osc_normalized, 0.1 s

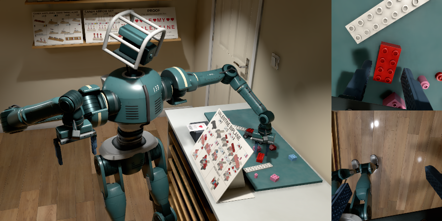R 330 -380 417, 0 0 -100, -2 -100 0, 110. L 289 612 60, 0 0 -100, -83 -56 0, 45. Base. Camera 1366 -686 1136, -75 48 -46, 53 85 1

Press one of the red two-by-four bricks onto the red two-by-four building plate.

[0.000, 0.000, 0.000, 0.000, 0.000, 0.000, -1.00, 0.000, 0.000, 0.000, 0.000, 0.000, 0.000, 0.19, 0.000, 0.000, 0.000]
